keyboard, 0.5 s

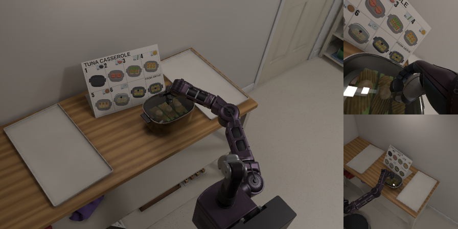R 68 1262 1238, 0 100 0, -22 0 98, 30, tips 12 16 105, 20 58 106, 5 59 105, -9 36 47, -18 35 42. Base. Camera 1398, 5 74 67, 100 -6 0

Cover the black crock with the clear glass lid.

> r67 z40 thumb 0 -26 1 index 1 26 1 middle 0 24 0 ring 0 -2 5 little 0 -2 4
